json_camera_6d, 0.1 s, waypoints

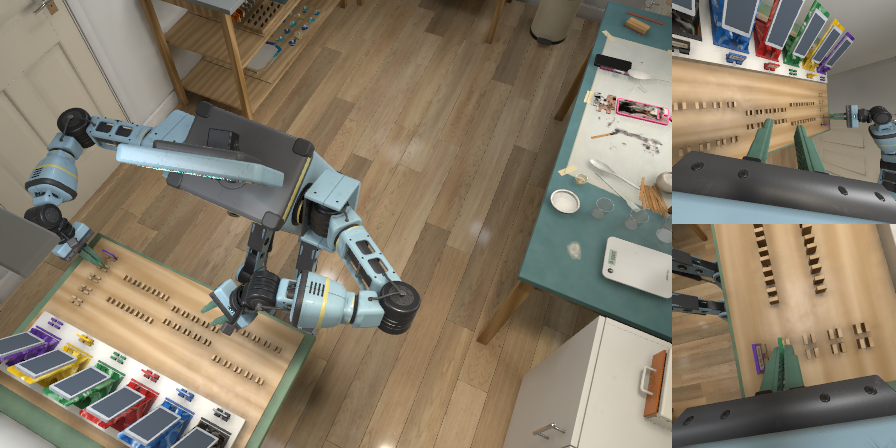R -743 112 1522, 37 63 68, -44 77 -47, 4. L -312 228 1231, -71 37 59, -57 -81 -18, 30. Base. Camera 1417, -1 -51 -86
{"right": {"position": [-0.743, 0.112, 1.522], "rotation": [0.817, 0.126, -0.563, -0.439, 0.768, -0.465], "gripper": 0.004}, "left": {"position": [-0.312, 0.228, 1.231], "rotation": [-0.412, 0.462, -0.785, -0.566, -0.805, -0.176], "gripper": 0.030}, "base": [0.000, 0.000, 0.000]}

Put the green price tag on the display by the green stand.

{"right": {"position": [-0.741, 0.092, 1.479], "rotation": [0.816, 0.125, -0.565, -0.435, 0.775, -0.458], "gripper": 0.000}, "left": {"position": [-0.312, 0.228, 1.231], "rotation": [-0.412, 0.461, -0.786, -0.565, -0.806, -0.176], "gripper": 0.030}, "base": [0.000, 0.000, 0.000]}
